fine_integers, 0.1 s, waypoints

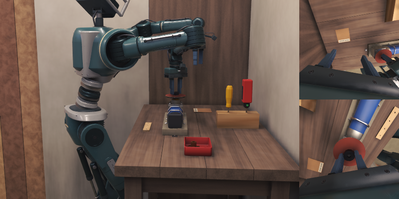R 380 -114 149, 0 0 -100, -99 -11 0, 33. L 582 1 279, 0 -1 -100, -78 -62 0, 78. Base. Camera -504 -1701 448, 42 89 -18, 91 -42 0
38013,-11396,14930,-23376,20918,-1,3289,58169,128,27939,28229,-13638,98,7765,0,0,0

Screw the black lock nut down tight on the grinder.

38025,-11389,14954,-19981,24186,-7,2248,58267,165,27838,28182,-13624,311,7765,-10,-7,-2
